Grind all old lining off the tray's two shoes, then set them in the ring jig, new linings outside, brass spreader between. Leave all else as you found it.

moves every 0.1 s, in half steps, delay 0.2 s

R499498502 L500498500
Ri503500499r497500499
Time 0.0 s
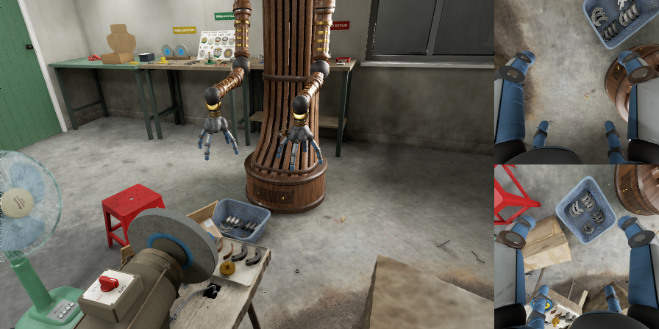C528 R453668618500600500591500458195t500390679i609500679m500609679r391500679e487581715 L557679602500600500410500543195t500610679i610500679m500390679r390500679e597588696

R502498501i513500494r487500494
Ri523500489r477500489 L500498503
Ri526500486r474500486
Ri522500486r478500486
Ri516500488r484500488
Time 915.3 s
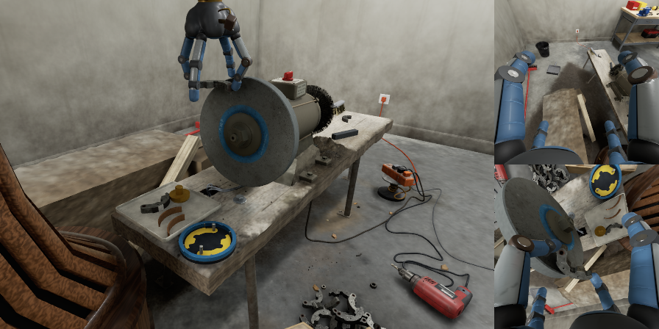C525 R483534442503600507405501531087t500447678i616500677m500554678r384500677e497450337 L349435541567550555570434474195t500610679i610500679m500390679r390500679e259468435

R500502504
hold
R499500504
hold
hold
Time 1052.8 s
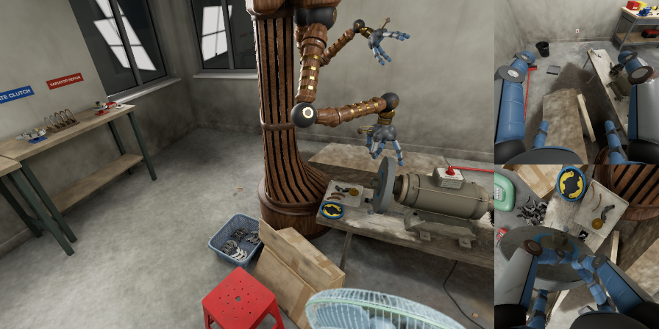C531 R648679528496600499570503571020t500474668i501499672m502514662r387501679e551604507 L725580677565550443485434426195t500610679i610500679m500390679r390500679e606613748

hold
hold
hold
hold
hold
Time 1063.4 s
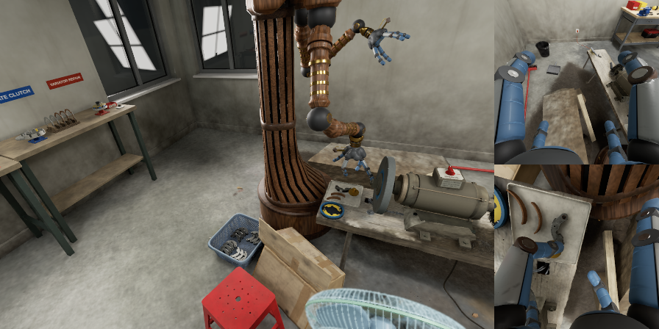C531 R639731574500600500587500550074t500453679i640500663m500547679r354500658e570614515 L725580677565550443485434426195t500610679i610500679m500390679r390500679e606613749

R502502501500500500500
hold
R508496510500518500500
R522488529500550500500
R532480544499572502500e476530565
R536478549499580502500e482528569
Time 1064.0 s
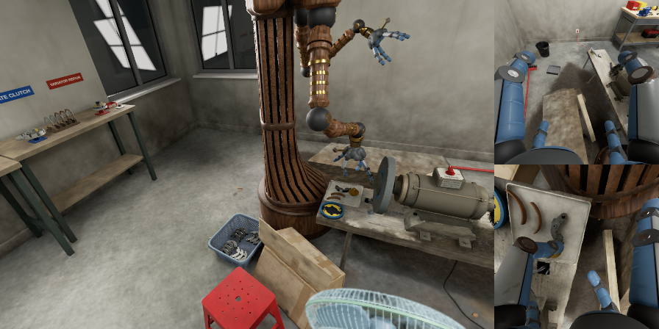C531 R640731575500600501592499540074t500453679i640500663m500547679r354500658e567616520 L725580677565550443485434426195t500610679i610500679m500390679r390500679e606613749

R536480549500580500500e487526569
R536480549500578500500e491524567
R536480549499578502500e498522562
R536480549499578502500e503518558
R534480548500578500500e506514552
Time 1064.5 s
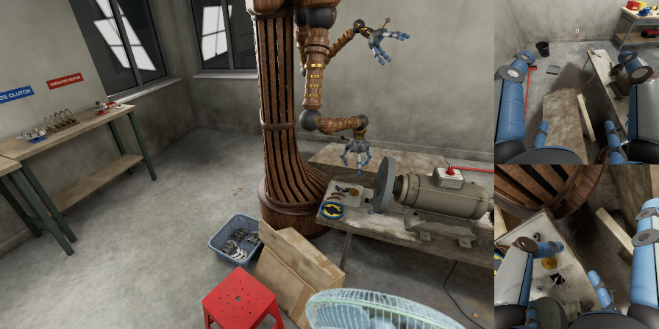C531 R649724588500600501594500467074t500453679i640500663m500547679r354500658e566624540 L725580677565550443485434426195t500610679i610500679m500390679r390500679e606613748

R534480548500578500500e509512547
R534480548500578500500
R534480548499578502500
R527484537499560502500
R515494518498528499500
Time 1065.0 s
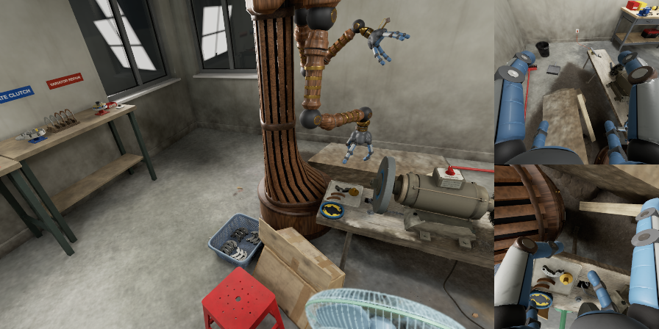C531 R658718601500600501547501412074t500453679i640500663m500547679r354500658e570628555 L725580677565550443485434426195t500610679i610500679m500390679r390500679e606613748

hold
hold
hold
hold
hold
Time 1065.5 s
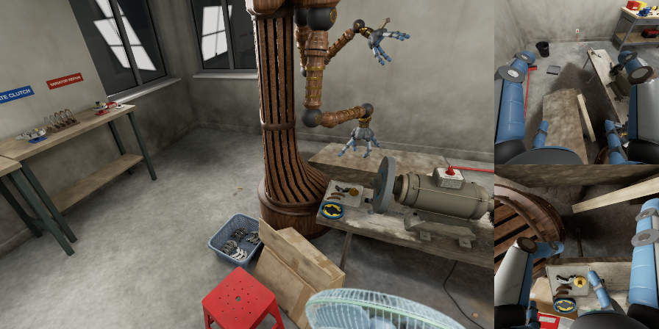C531 R661716604500600500528500404074t500453679i640500663m500547679r354500658e572629557 L725580677565550443485434426195t500610679i610500679m500390679r390500679e606613748

R499504502
hold
R499504502
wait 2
R473508468500476500500
R444512434500450500500
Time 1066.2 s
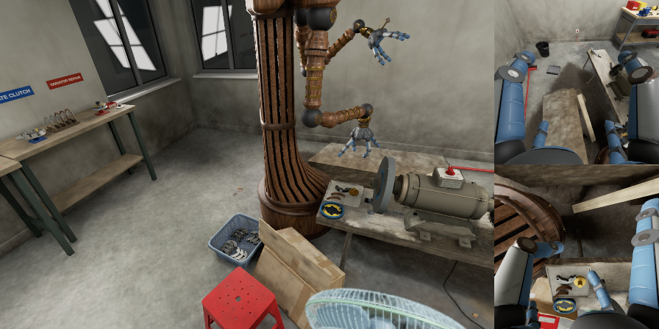C531 R660717604500600500528500404074t500453679i640500663m500547679r354500658e571629557 L725580677565550443485434426195t500610679i610500679m500390679r390500679e606613748

R430514419500440500500e436470408
R432514422499442502500e443464403
R434514423499442502500e448460404
R433514421499442502500e451454403
R434516419500444500500e456448402
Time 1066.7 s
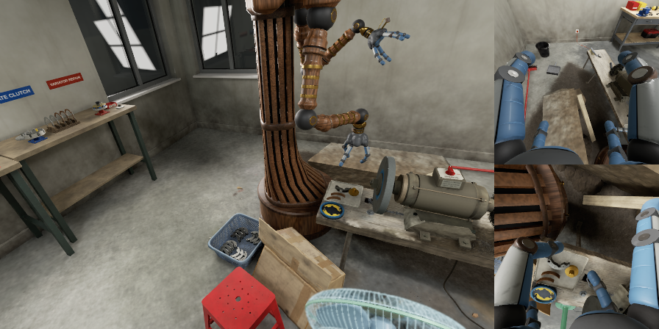C531 R645719587500600500568500427074t500453679i640500663m500547679r354500658e558621536 L725580677565550442485434426195t500610679i610500679m500390679r390500679e606613748

R439516419502446501500e465442402
R445520416501452503500e475440409
R452524413499456502500e483440415
R456528409500460500500e490442419
R459528408500464500500e494442424
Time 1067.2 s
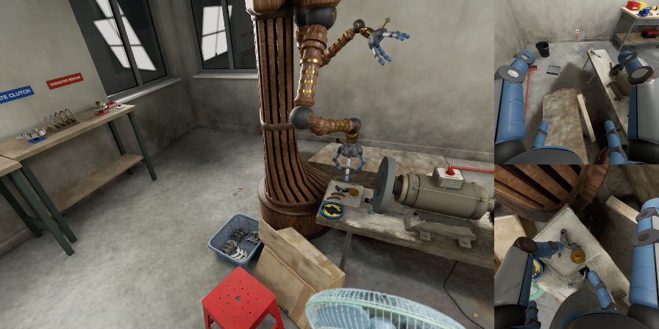C531 R627724562500600500596500474074t500453679i640500663m500547679r354500658e551607512 L725580677565550442485434426195t500610679i610500679m500390679r390500679e606612748

R460528406500464500500e501442428
R462528408500464500500e508442432
R462530408500464500500e515442436
R461528409500464500500e519444441
R459528408499464502500e524446444
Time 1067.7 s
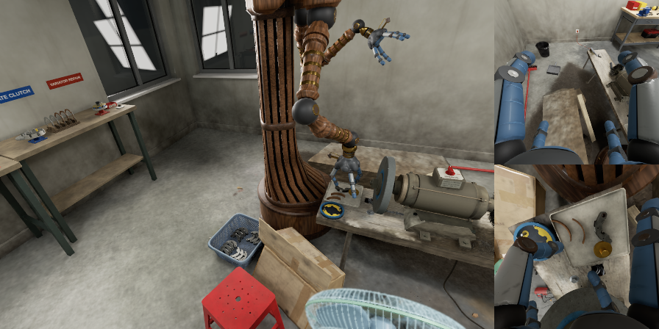C531 R617731539500600500600500505074t500453679i640500663m500547679r354500658e553592493 L725580677565550443485434426195t500610679i610500679m500390679r390500679e606613748

R462526415499466502500e526452453
R479516446500480500500e517470471
R494506483500494500500
hold
R501500503
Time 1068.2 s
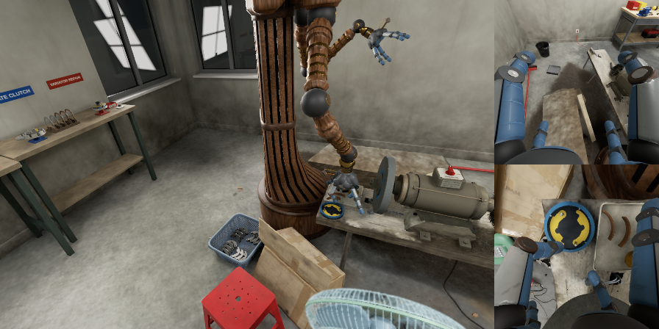C531 R608737519500600500595500532074t500453679i640500663m500547679r354500658e558583484 L725580677565550443485434426195t500610679i610500679m500390679r390500679e606613749

hold
hold
R488446497500518500500t500494500m500506500
R476392493500534500500t500489500m500511500
R475392492500534500500t500484500m500516500
